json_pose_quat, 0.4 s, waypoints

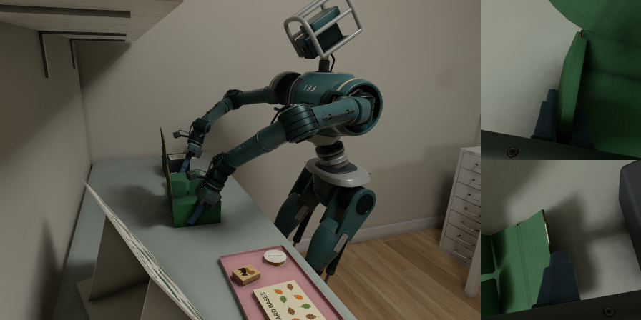R 509 -258 54, 48 22 -85, -8 -95 -29, 0. L 561 120 25, 53 -4 -85, -8 -100 -1, 9. Base. Camera 769 1066 532, -35 -89 -30, -93 36 2
{"right": {"position": [0.509, -0.258, 0.054], "rotation": [0.133, -0.958, 0.074, -0.241], "gripper": 0.000}, "left": {"position": [0.561, 0.120, 0.025], "rotation": [0.008, 0.960, -0.042, 0.277], "gripper": 0.009}, "base": [0.000, 0.000, 0.000]}

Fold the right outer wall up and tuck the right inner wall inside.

{"right": {"position": [0.511, -0.235, 0.088], "rotation": [0.204, -0.944, 0.088, -0.242], "gripper": 0.013}, "left": {"position": [0.562, 0.123, 0.007], "rotation": [0.008, 0.958, -0.039, 0.283], "gripper": 0.007}}
